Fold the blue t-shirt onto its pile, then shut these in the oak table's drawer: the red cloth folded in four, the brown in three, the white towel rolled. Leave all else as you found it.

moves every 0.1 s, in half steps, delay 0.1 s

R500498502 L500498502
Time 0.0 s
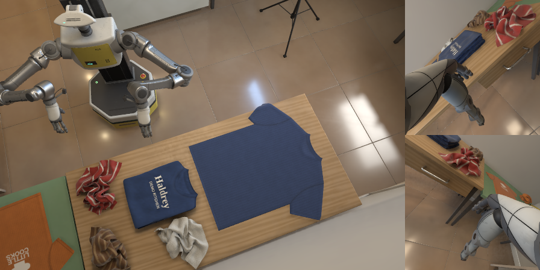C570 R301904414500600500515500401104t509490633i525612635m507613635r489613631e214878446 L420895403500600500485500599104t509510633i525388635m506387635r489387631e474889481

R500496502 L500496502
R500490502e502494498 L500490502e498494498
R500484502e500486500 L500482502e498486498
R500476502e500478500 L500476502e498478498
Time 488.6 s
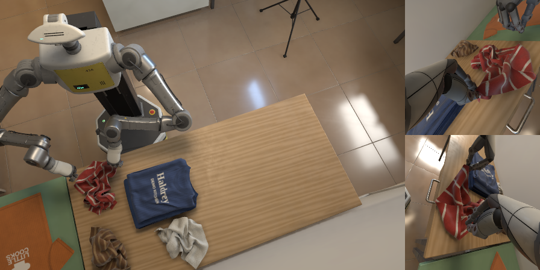C570 R331883330488598481598508481000t518547633i527557636m506553635r489556631e234842381 L388884348500600500510500599000t517460635i523446635m506452633r489449631e476850395

R490490499503506492500t498488502i501509502m500508501r500511501 L497464496500502500500t502478492
R482488496506508487500t496474501i501522501m501520501r500522501 L493446491t502478491
R480488496508508485500t495471501i500525500m500524501r500526500 L493440491500502498500t502478491
R481486494508508487500m500517500r500518499 L493438489500504500500t502478491
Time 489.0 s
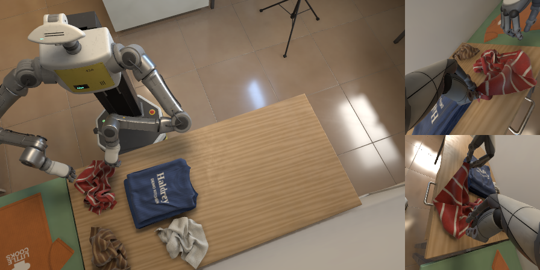C570 R328881330494599485597502477021t515531634i528570637m506566636r489571632e232841383 L387876347500600500511500599000t517460635i523446635m506452633r489449631e475847391

R483486494508510487500t499491500i498510499m500513500r500509499 L493438489500504500500t502478492e494460467
R482486496508510487500i498504499 L493440489t502478492e492458467
R480488496506508485500 L493440491500502500500t502478492e491462471
R480488496506508485500 L493440491500504500500t502478492e491462473
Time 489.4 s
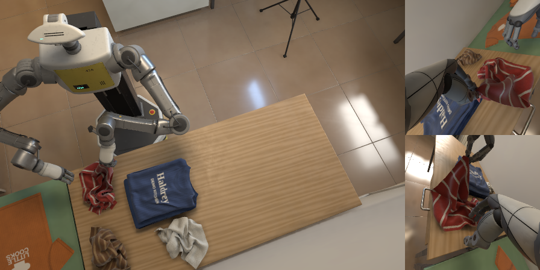C570 R324879328504599491595493470051t513517634i526584636m506583636r489584631e227837388 L385863344501600500514500599000t517460635i523446635m506452633r489449631e473839384

R482488496508510487500t500501500i499499500 L493440491t502478492
R484488496505508489500 L493438489498502500500t502478492
R486490498501508490500 L493440487496504502500t502478492
R490490501497508492500 L492440485494504503500t502478491
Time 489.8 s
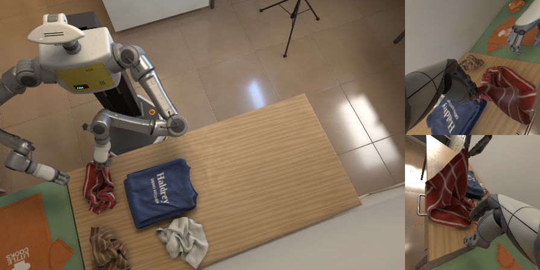C570 R321877327513599494592485464050t513517634i525584636m506584636r489584631e223834392 L383850341501600499516500599000t517460635i523446635m506452633r489449631e471831378

R492490503495508493500 L491440487492504501500t502478491
R490492503495508493500 L491440487492504501500t502478492
R490492501495506493500 L490442485492502503500t502478492
R492490501495506491500 L490442485492502503500t502478492
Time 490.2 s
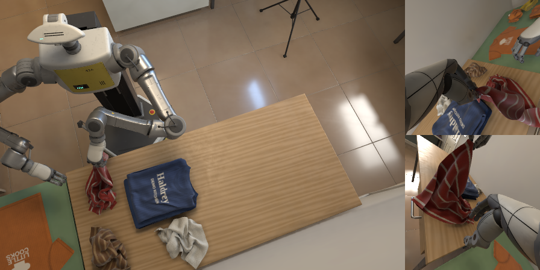C570 R318875327519598490589479459050t513518634i524584636m506584636r489584631e221834398 L381837337499600494519506598000t517460634i523446635m506452633r489449631e468824374

R492492501497508492500 L492442485492504501500t502478492
R490492503497508494500 L492440485492504501500t502478492
R490490503495508493500 L491440487492504503500t502478492e493460487
R490492501495508493500 L491440487492504503500t502478491
